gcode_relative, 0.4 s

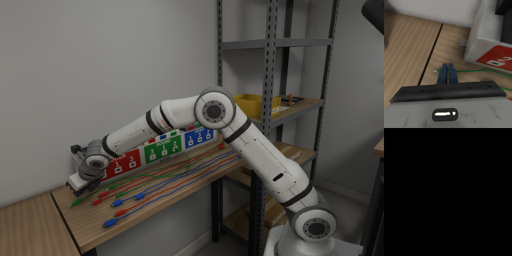R 775 189 37, 65 -2 -76, -2 -100 1, 4. Camera 94 611 481, 44 -84 -31, -89 -45 -5

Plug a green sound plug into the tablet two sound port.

G91 G1 X-2.2 Y9.0 Z2.7 A-0.8 B-0.7 C21.4 S6.8
